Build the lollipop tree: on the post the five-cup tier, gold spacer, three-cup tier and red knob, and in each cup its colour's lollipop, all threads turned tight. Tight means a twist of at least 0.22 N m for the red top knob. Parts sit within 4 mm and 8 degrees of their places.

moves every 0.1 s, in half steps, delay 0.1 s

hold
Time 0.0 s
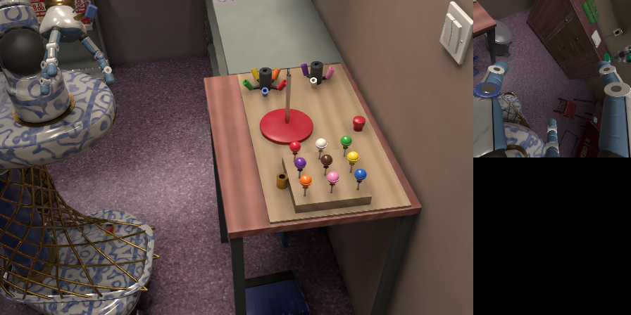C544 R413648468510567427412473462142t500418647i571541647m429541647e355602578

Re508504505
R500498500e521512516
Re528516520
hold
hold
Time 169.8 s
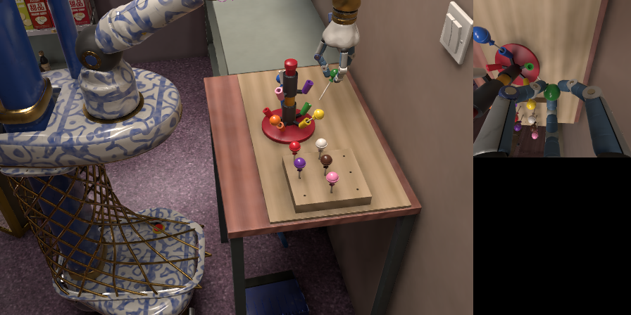C544 R561692529493599492591503460021t500481646i517509647m485508646e488616511

R497512510
R498506502
Ri492495496
hold
hold
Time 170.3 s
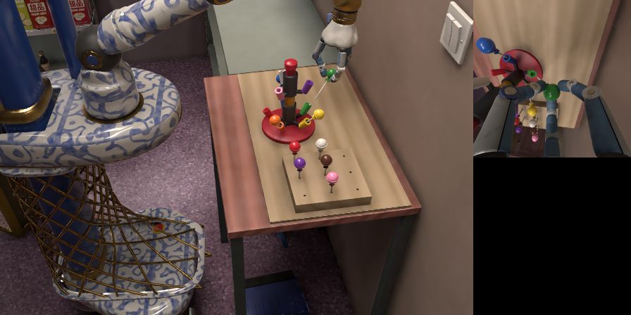C544 R561694532489599491592507461021t500480647i517510647m484508646e491620515

hold
R496500500
R492504503498500500500
R486508503
R484510503496498500500
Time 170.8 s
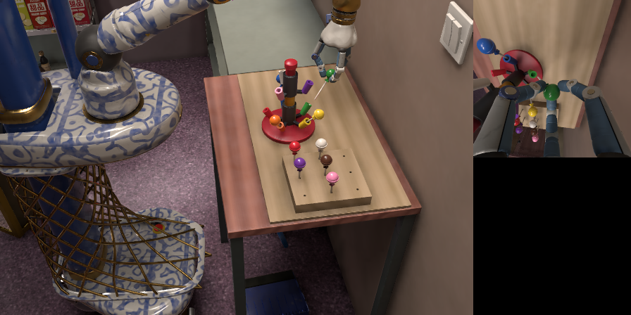C544 R560695533489599490592507461021t500480647i516509647m484508646e490619515

R484514499
R484518497
R486520495
R485520493
R485522493
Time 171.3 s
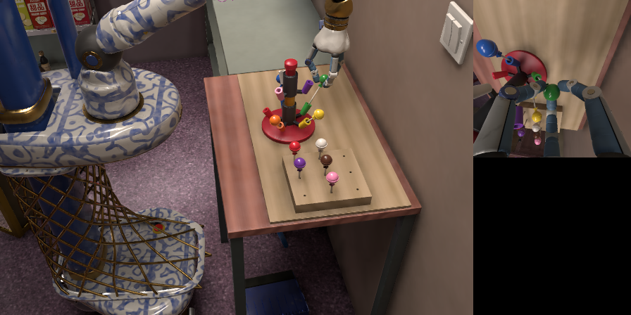C544 R556699532489599488592506462021t500480647i516509647m484508646e489616514

R487520493
R490514495t500507497i493494496m507497497
R494510497
hold
hold
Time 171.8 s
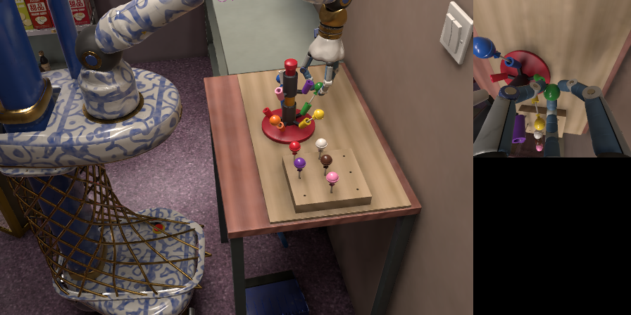C544 R553704531489599488592506462021t500481646i517509647m485509646e488615512

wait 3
R500498500t500503499i496497499m503498499
Rt500499500i499500500m501500500
R500498500i501500500m499500500
R500498500t500499500i501501500m499501500
Rt500498500i502501500m498501500
Rt500497500i502501500m497502500
Rt500494500i505503499m494504500
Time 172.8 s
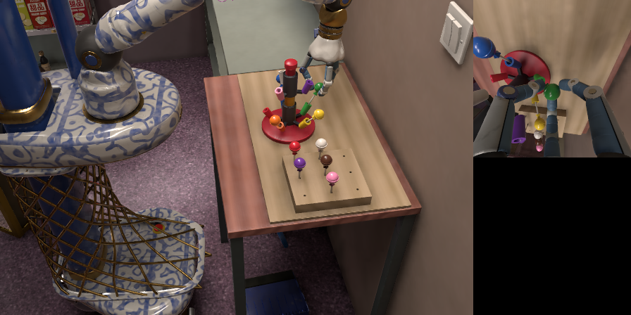C544 R553704531489599488592506462027t500478647i519511647m483510647e488615512

R500496500t500496500
R500490502
R502478502i501501500m498501500
R504462504
R504448500500498500500
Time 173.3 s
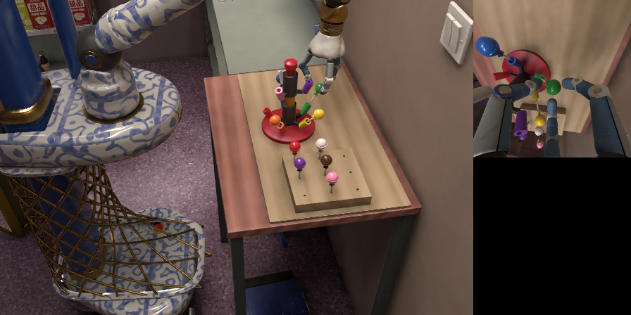C544 R553700531489599488592506462037t500473647i523513647m477513647e487614512

R505438488498494500500
R505434469494488501500e489488493
R506436449492482499500e489484487
R502442434490480499500e480476482
R491452422488478499500e472468476
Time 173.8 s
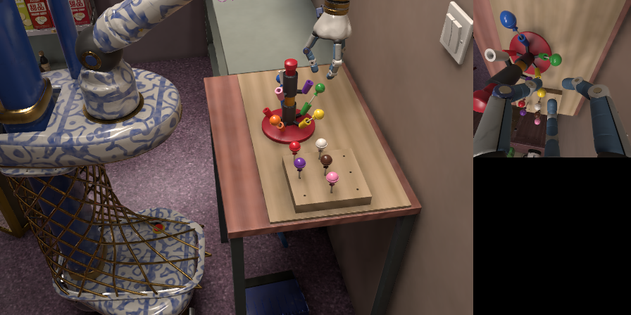C544 R555684523491598483596504471038t500473647i523513647m477514647e484610511

R479468418488476499500e461462471
R466482413486474497500e451456468
R456496413486474497500
R451508420488476499500
R448522426488476499500
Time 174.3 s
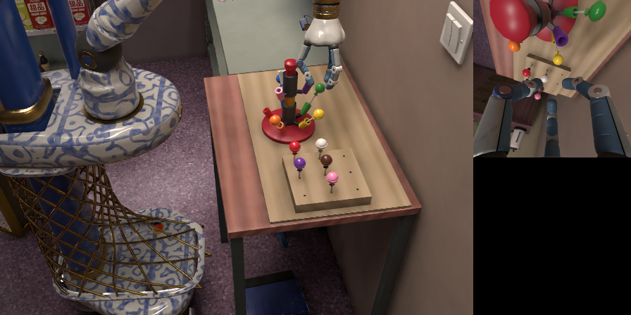C544 R547678500499596471600500494038t500473647i523513647m477514647e473599503

R447540440488476499500
R446556452488476499500
R447568462488478499500
R453568468490482499500
R468560475494486499500
